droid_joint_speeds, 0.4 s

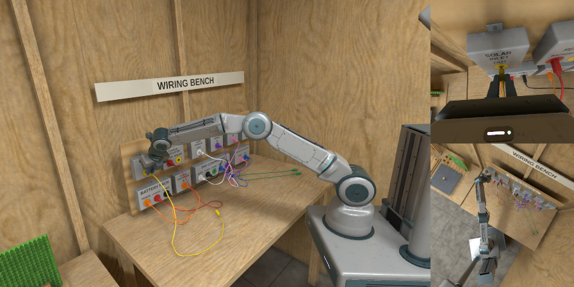R joints 13 53 16 51 -46 51 57, 832 -170 232, 47 -42 -78, -67 -74 0, 12. Torso joints 521. Base. Camera 449 763 658, 9 -95 -31, -100 -8 -5

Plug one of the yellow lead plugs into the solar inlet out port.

[0.01, 0.11, 0.02, -0.21, 0.02, 0.07, -0.11, 1.00, 0.000, -0.001, 0.000, 0.004]
